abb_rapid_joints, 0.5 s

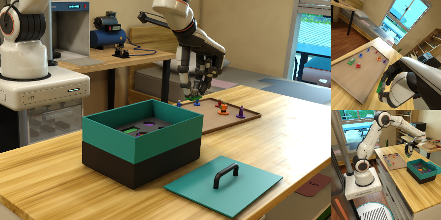R joints -7 29 91 -113 -74 94, 615 219 1011, 1 5 -100, -2 100 5, 32, tips 21 38 177, 34 93 179, 9 89 178, -14 58 87, -30 57 79. Torso joints 559. Base. Camera 1320 -712 1314, -63 72 -31, 74 67 6
MoveAbsJ [-7.1,28.9,91.5,-113.4,-74.3,93.6], vmax, fine, tool0;
g_MoveTo 31.7;
Set_thumb [20.7,38.1,176.9];
Set_index [34.0,92.8,178.7];
Set_middle [8.6,89.4,178.2];
Set_ring [-13.7,58.0,86.9];
Set_little [-30.3,57.1,78.6];
Set_torso [558.6];
Set_base [0.0,0.0,0.0];

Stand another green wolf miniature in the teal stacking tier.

MoveAbsJ [5.0,26.7,91.3,-113.1,-86.3,91.7], vmax, fine, tool0;
g_MoveTo 16.8;
Set_thumb [21.6,42.9,176.1];
Set_index [33.2,87.7,177.5];
Set_middle [8.6,88.5,177.9];
Set_ring [-13.8,58.2,86.6];
Set_little [-29.7,56.7,79.4];
Set_base [0.1,0.1,0.0];
